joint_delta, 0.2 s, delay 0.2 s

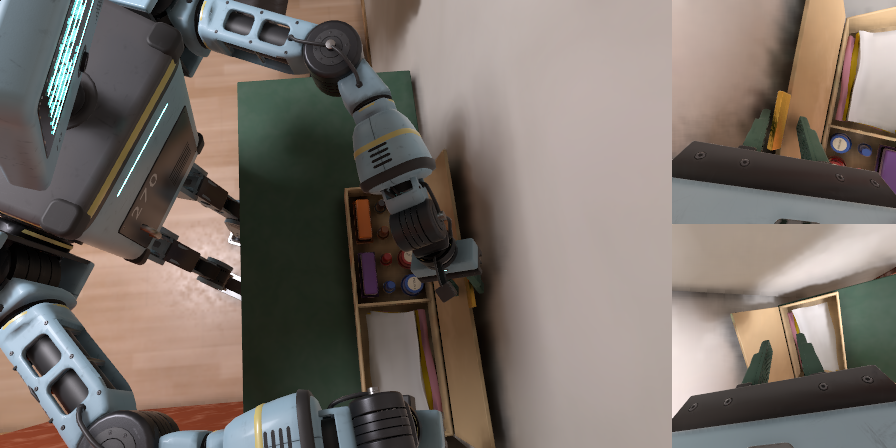R joints 116 28 -99 60 -96 73 -79, 693 -256 300, 42 -5 -90, -84 -39 -37, 35. L joints 109 6 -103 57 70 -50 -10, 716 7 251, 66 -16 -73, -74 -33 -59, 38. Torso joints 491. Base. Camera 517 -168 1039, -9 25 -96, 94 35 0

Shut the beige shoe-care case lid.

R500500500501500500500500 L508508495537480491535496 B500500500
